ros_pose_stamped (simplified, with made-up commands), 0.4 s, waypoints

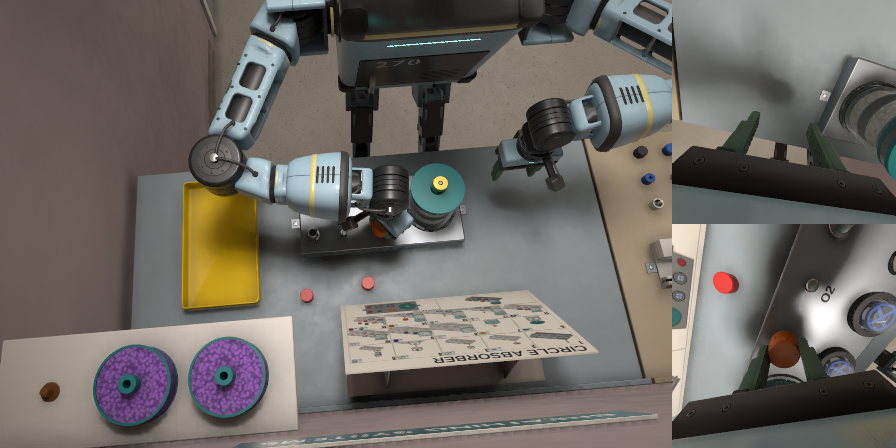R 407 -106 78, 1 -1 -100, -80 -61 0, 39. L 328 181 131, 0 0 -100, 4 -100 0, 65. Base. Camera 736 -205 1133, -31 0 -95, 7 100 -2
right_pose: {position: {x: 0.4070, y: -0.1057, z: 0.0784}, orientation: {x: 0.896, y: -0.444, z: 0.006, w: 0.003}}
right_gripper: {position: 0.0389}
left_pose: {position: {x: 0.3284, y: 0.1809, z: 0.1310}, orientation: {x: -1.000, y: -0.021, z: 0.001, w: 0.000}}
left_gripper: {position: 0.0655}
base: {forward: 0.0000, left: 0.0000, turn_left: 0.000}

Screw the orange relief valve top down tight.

right_pose: {position: {x: 0.4062, y: -0.1058, z: 0.0792}, orientation: {x: 0.869, y: -0.496, z: 0.006, w: -0.004}}
right_gripper: {position: 0.0539}
left_pose: {position: {x: 0.3280, y: 0.1806, z: 0.1311}, orientation: {x: -1.000, y: -0.021, z: 0.001, w: 0.000}}
base: {forward: -0.0002, left: 0.0000, turn_left: 0.000}
